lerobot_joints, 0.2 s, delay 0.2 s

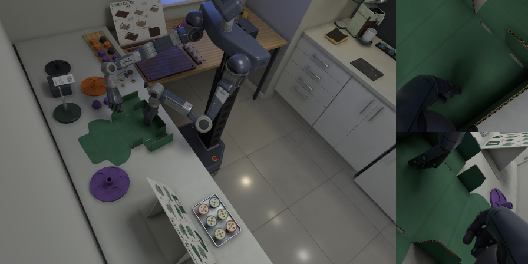R joints 15 64 -51 42 79 -74 -88, 641 -77 82, 26 3 -96, -10 99 0, 16, tips 17 25 106, 17 69 108, 6 43 74, -10 41 66, -21 40 59. L joints 17 50 -65 84 43 -100 55, 440 33 50, -53 -7 -85, -85 -4 53, 60, tips 22 -34 123, 21 -106 124, 2 -111 124, -12 -107 121, -28 -105 102. Torso joints 633. Base. Camera 964 964 1334, -43 -44 -79, -84 52 16
{"right_j1.pos": 14.7, "right_j2.pos": 64.3, "right_j3.pos": -50.9, "right_j4.pos": 42.3, "right_j5.pos": 79.2, "right_j6.pos": -74.1, "right_j7.pos": -88.0, "right_grip.pos": 17, "right_thumb_x.pos": 17.0, "right_thumb_y.pos": 25.0, "right_thumb_z.pos": 106.3, "right_index_x.pos": 17.1, "right_index_y.pos": 69.1, "right_index_z.pos": 107.9, "right_middle_x.pos": 6.4, "right_middle_y.pos": 43.2, "right_middle_z.pos": 74.1, "right_ring_x.pos": -9.8, "right_ring_y.pos": 40.8, "right_ring_z.pos": 65.8, "right_little_x.pos": -21.0, "right_little_y.pos": 39.5, "right_little_z.pos": 59.2, "left_j1.pos": 17.1, "left_j2.pos": 49.7, "left_j3.pos": -64.8, "left_j4.pos": 84.2, "left_j5.pos": 43.0, "left_j6.pos": -100.3, "left_j7.pos": 55.2, "left_grip.pos": 62, "left_thumb_x.pos": 21.9, "left_thumb_y.pos": -33.5, "left_thumb_z.pos": 123.0, "left_index_x.pos": 20.9, "left_index_y.pos": -105.8, "left_index_z.pos": 124.1, "left_middle_x.pos": 2.4, "left_middle_y.pos": -111.0, "left_middle_z.pos": 124.0, "left_ring_x.pos": -12.5, "left_ring_y.pos": -107.1, "left_ring_z.pos": 121.3, "left_little_x.pos": -27.8, "left_little_y.pos": -104.6, "left_little_z.pos": 102.1, "t1.pos": 632.8, "forward.pos": 0.0, "left.pos": 0.0, "turn_left.pos": 0.0}

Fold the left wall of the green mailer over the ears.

{"right_j1.pos": 12.3, "right_j2.pos": 63.4, "right_j3.pos": -49.8, "right_j4.pos": 36.1, "right_j5.pos": 79.9, "right_j6.pos": -72.1, "right_j7.pos": -93.3, "right_grip.pos": 8, "right_thumb_x.pos": 17.0, "right_thumb_y.pos": 30.0, "right_thumb_z.pos": 106.3, "right_index_x.pos": 18.4, "right_index_y.pos": 60.4, "right_index_z.pos": 108.0, "right_middle_x.pos": 6.4, "right_middle_y.pos": 43.6, "right_middle_z.pos": 73.6, "right_ring_x.pos": -9.9, "right_ring_y.pos": 40.8, "right_ring_z.pos": 65.5, "right_little_x.pos": -21.5, "right_little_y.pos": 39.5, "right_little_z.pos": 58.5, "left_j1.pos": 16.5, "left_j2.pos": 49.6, "left_j3.pos": -64.0, "left_j4.pos": 80.0, "left_j5.pos": 45.2, "left_j6.pos": -100.0, "left_j7.pos": 53.3, "left_grip.pos": 47, "left_thumb_x.pos": 21.5, "left_thumb_y.pos": -51.4, "left_thumb_z.pos": 116.7, "left_index_x.pos": 20.8, "left_index_y.pos": -106.5, "left_index_z.pos": 124.5, "left_middle_x.pos": 3.2, "left_middle_y.pos": -125.2, "left_middle_z.pos": 121.5, "left_ring_x.pos": -12.6, "left_ring_y.pos": -106.9, "left_ring_z.pos": 121.4, "left_little_x.pos": -28.3, "left_little_y.pos": -104.2, "left_little_z.pos": 102.8, "t1.pos": 631.6, "forward.pos": 0.0, "left.pos": 0.0, "turn_left.pos": 0.0}
